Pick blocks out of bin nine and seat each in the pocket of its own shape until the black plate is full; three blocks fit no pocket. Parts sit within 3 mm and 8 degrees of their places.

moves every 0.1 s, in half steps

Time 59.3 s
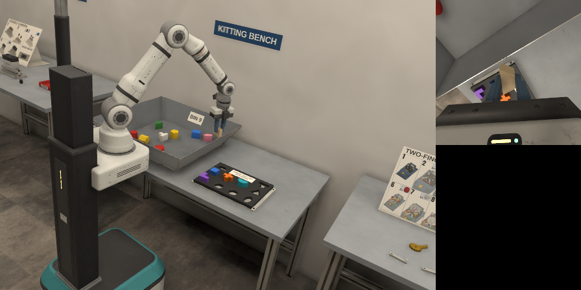C526 R529690670499600501583500555025e464572637

R552544427499456497500
R543568440501456498500
R531588458500458500500
R520598473500464500500
R509596486501476498500
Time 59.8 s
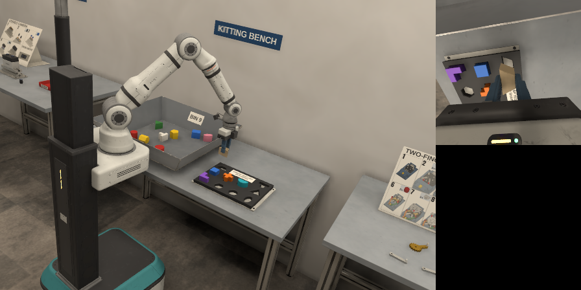C526 R537712657499600500558500582025e479582634

R502586494501486498500
R501564498
R500542500
R500520500
hold
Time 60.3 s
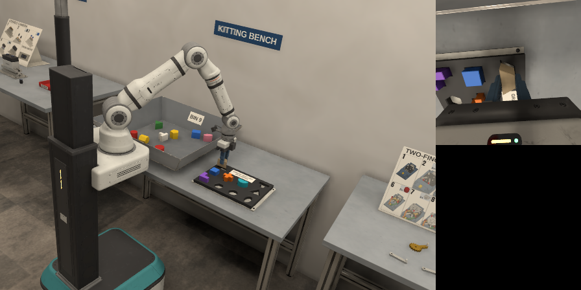C526 R538725656500600500554500584025e486591637

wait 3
R498500499
R500504500
R500508500499500497500
R500512500
R500512500
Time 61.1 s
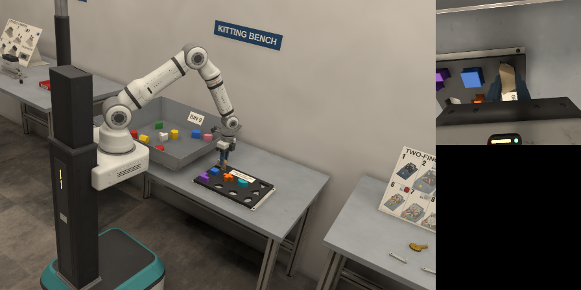C526 R538726656501600500554500584025e487591637

R501510498
R501510498
R500510500
R500510500
R500510500
